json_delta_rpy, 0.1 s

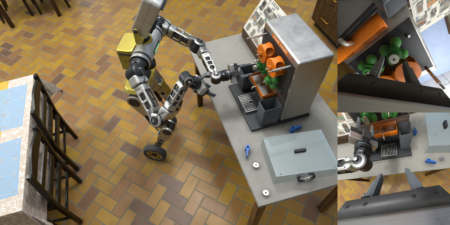R 480 -214 337, 54 36 -76, 56 -83 0, 60. L 667 34 284, 88 47 0, -32 59 74, 50. Base. Camera 669 -1230 1538, -25 55 -80, 96 26 -12

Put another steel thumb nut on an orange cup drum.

{"left": {"position": {"x": -4.5, "y": -2.3, "z": 0.4}, "rotation": {"roll": -3.9, "pitch": -2.3, "yaw": 0.1}}}
